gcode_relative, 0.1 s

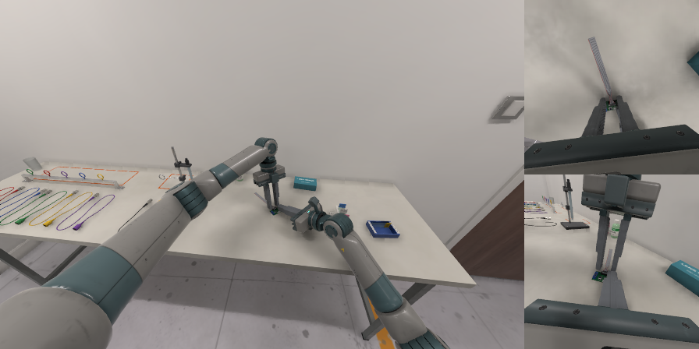R 685 -12 817, 62 68 -39, 74 -67 1, 0. L 697 23 822, -19 -15 -97, 62 -79 1, 26. Camera 141 9 1366, 82 9 -57, 11 -99 0

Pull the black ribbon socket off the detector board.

T1 G91 G1 X0.0 Y0.0 Z0.0 A0.0 B0.0 C0.0 S0.3
T2 G91 G1 X0.0 Y-0.3 Z-0.7
